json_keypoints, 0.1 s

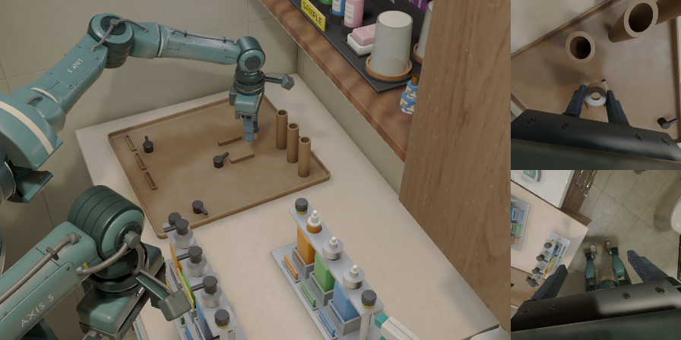R 416 -9 353, 0 0 -100, 0 -100 0, 110. L 243 735 69, 0 1 -100, 21 -98 0, 36. Base. Camera 750 -380 1063, -30 67 -67, 92 39 -2
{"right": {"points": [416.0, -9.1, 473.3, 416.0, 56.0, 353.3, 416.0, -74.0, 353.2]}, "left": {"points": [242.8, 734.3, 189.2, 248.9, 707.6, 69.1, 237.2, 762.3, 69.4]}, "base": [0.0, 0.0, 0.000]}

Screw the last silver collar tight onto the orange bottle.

{"right": {"points": [416.3, -9.2, 473.1, 416.3, 55.9, 353.2, 416.3, -74.1, 353.1]}, "left": {"points": [267.8, 696.1, 223.2, 279.7, 675.1, 103.3, 257.1, 716.6, 103.1]}, "base": [0.1, 0.0, 0.000]}
